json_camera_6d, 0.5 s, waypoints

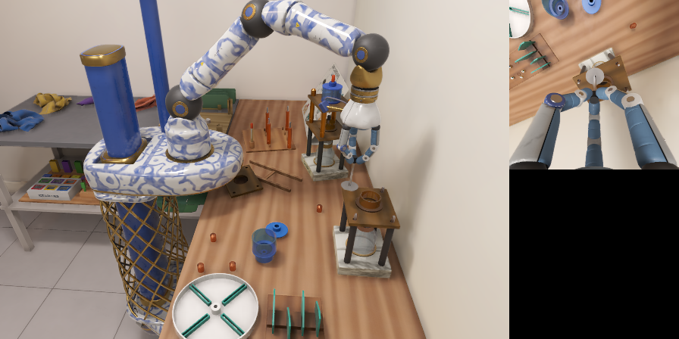R 246 -31 864, 1 86 51, 88 -25 40, 8, tips 0 -12 146, 11 6 146, -11 7 147. Base. Camera 762, -1 -85 -53
{"arm": {"position": [0.246, -0.031, 0.864], "rotation": [-0.472, -0.447, 0.760, 0.882, -0.250, 0.400], "gripper": 0.008, "thumb": [0.000, -0.012, 0.146], "index": [0.011, 0.006, 0.146], "middle": [-0.011, 0.007, 0.147]}, "base": [0.000, 0.000, 0.000]}

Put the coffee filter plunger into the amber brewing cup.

{"arm": {"position": [0.304, -0.031, 0.866], "rotation": [-0.510, -0.442, 0.738, 0.860, -0.271, 0.432], "gripper": 0.000, "thumb": [0.000, -0.001, 0.140], "index": [-0.003, 0.001, 0.139], "middle": [0.003, -0.004, 0.138]}, "base": [0.000, 0.000, 0.000]}
